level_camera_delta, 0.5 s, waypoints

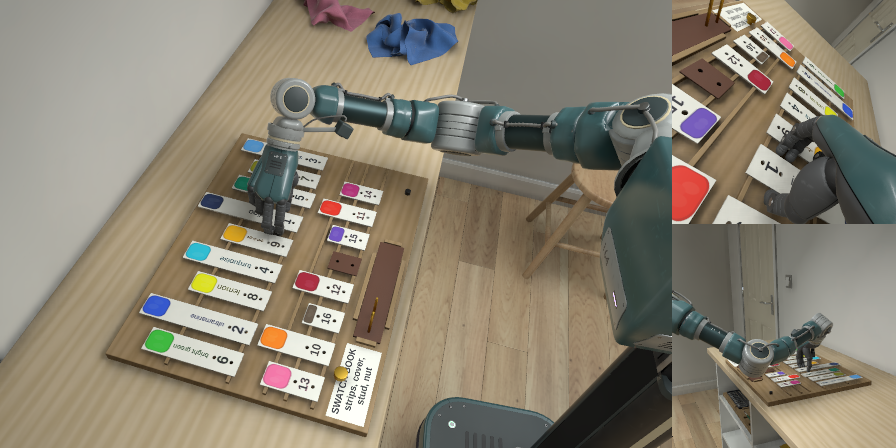R -46 780 686, 0 100 -1, -26 0 -96, 42, tips 15 18 124, 24 75 125, 6 75 125, -10 40 66, -21 39 60. Base. Camera 815, 6 75 65, 100 -7 0

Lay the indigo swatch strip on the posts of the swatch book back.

R501504500500500500499t500500500i500500500m500501500r500500500l501500500 B499501500
